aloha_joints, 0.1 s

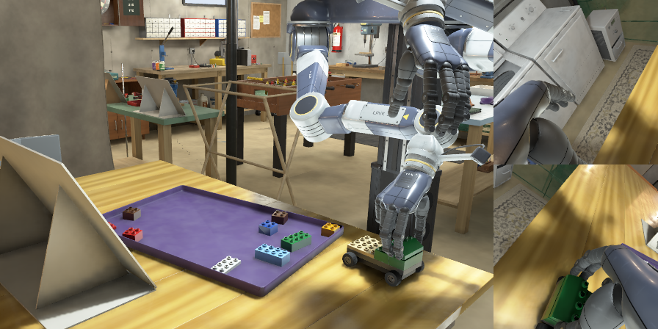R joints -57 60 -58 49 10 -88 91, 298 336 1038, 1 7 -100, 99 12 1, 62, tips 15 6 124, 24 83 125, 7 82 125, -10 41 66, -21 39 60. L joints 81 97 -64 116 69 -108 96, 406 402 1299, 15 -7 -99, -39 -92 1, 96, tips 15 12 123, 21 -106 124, 4 -106 125, -13 -107 122, -28 -104 102. Torso joints 751. Base. Camera 1008 854 1426, -54 -80 -27, -83 56 1
[1.422, 1.697, -1.112, 2.017, 1.201, -1.885, 1.672, 1.00, 0.015, 0.012, 0.123, 0.021, -0.106, 0.124, 0.004, -0.106, 0.125, -0.013, -0.107, 0.122, -0.028, -0.104, 0.102, -0.992, 1.056, -1.010, 0.861, 0.168, -1.539, 1.590, 0.64, 0.015, 0.006, 0.124, 0.024, 0.083, 0.125, 0.007, 0.082, 0.125, -0.010, 0.041, 0.066, -0.021, 0.039, 0.060, 0.751, 0.000, 0.000, 0.000]

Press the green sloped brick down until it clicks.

[1.422, 1.697, -1.112, 2.017, 1.201, -1.885, 1.672, 1.00, 0.015, 0.012, 0.123, 0.021, -0.106, 0.124, 0.004, -0.106, 0.125, -0.013, -0.107, 0.122, -0.028, -0.104, 0.102, -0.993, 1.056, -1.010, 0.861, 0.168, -1.539, 1.590, 0.46, 0.016, 0.031, 0.122, 0.023, 0.071, 0.124, 0.006, 0.073, 0.124, -0.010, 0.041, 0.064, -0.021, 0.039, 0.058, 0.751, 0.000, 0.000, 0.000]
